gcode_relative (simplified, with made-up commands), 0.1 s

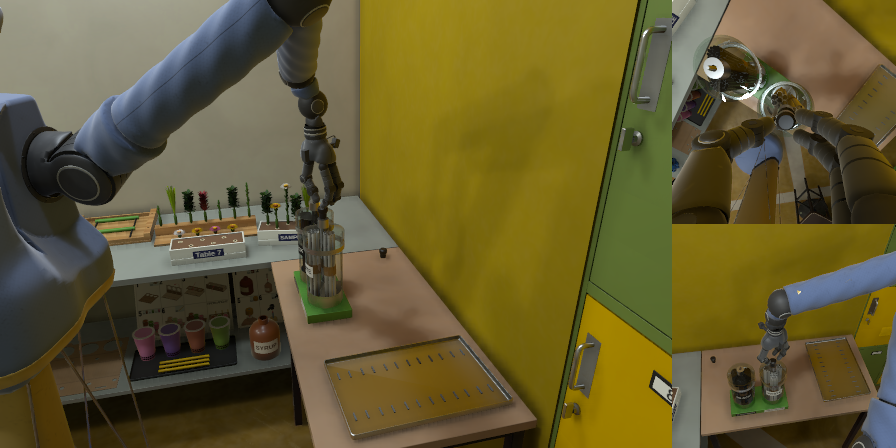R 427 -666 1122, 5 -5 -100, -64 -77 0, 25, tips 0 -24 176, 15 23 178, -15 24 178. Base. Camera -865 -853 1603, 91 10 -39, 11 -99 -2

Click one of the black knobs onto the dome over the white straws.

G91 G1 X0.0 Y0.0 Z0.0 A0.0 B0.0 C0.0 S16.2
